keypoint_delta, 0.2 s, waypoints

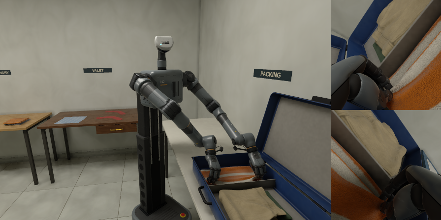R 264 669 968, -20 98 -8, 18 -4 -98, 0, tips 16 43 122, 24 57 125, 6 58 126, -13 49 121. L 544 672 1007, 22 98 -1, -5 2 100, 0, tips 19 -46 121, 25 -60 125, 6 -58 126, -13 -51 121. Base. Camera 723, 0 25 97, 100 2 0

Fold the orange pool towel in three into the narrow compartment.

R500502498501499501501500501t507529484i498478490m500487494r500500500 L501502498500499500500499500t503475486i498523490m500513494r500500500 B500500499
